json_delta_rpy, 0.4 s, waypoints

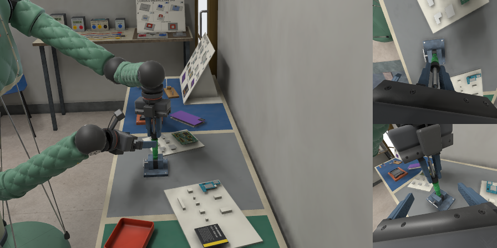R 699 -300 146, 54 75 -37, 81 -58 0, 110. L 742 -244 141, -1 0 -100, 97 -24 0, 22. Base. Camera 902 -1485 743, -4 91 -42, 100 3 -2

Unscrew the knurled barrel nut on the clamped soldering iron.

{"right": {"position": {"x": 0.0, "y": -0.2, "z": 0.1}, "rotation": {"roll": -0.1, "pitch": 0.0, "yaw": 0.0}}, "left": {"position": {"x": 0.5, "y": -0.6, "z": -0.4}, "rotation": {"roll": 0.0, "pitch": -0.1, "yaw": -0.1}, "grip": 0.30}, "base": {"forward": -0.6, "left": 0.0, "turn_left": 0.0}}
